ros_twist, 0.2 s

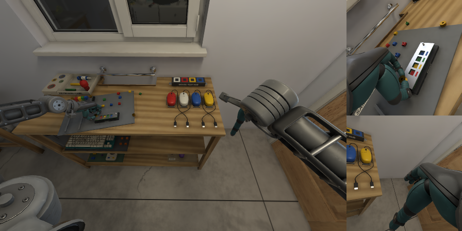R 578 39 236, 0 0 -100, 100 0 0, 96, tips 15 -12 123, 21 106 124, 4 106 125, -13 107 122. L 266 676 28, -1 -1 -100, -97 -26 1, 5, tips 18 -32 106, 18 -60 108, 7 -45 63, -10 -43 56. Camera 216 49 625, 46 40 -80, 66 -76 0

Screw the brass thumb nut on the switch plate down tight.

right_twist: {linear: {x: 0.000, y: 0.000, z: 0.000}, angular: {x: 0.00, y: 0.00, z: 0.00}}
right_gripper: {position: 0.096}
right_thumb: {thumb_x: 0.000, thumb_y: 0.000, thumb_z: 0.000}
right_index: {index_x: 0.000, index_y: 0.000, index_z: 0.000}
right_middle: {middle_x: 0.000, middle_y: 0.000, middle_z: 0.000}
right_ring: {ring_x: 0.000, ring_y: 0.000, ring_z: 0.000}
left_twist: {linear: {x: 0.001, y: -0.001, z: 0.000}, angular: {x: 0.00, y: 0.00, z: -0.83}}
left_gripper: {position: 0.000}
left_thumb: {thumb_x: 0.000, thumb_y: 0.000, thumb_z: 0.000}
left_index: {index_x: 0.000, index_y: 0.000, index_z: 0.000}
left_middle: {middle_x: 0.000, middle_y: 0.000, middle_z: 0.000}
left_ring: {ring_x: 0.000, ring_y: 0.000, ring_z: 0.000}
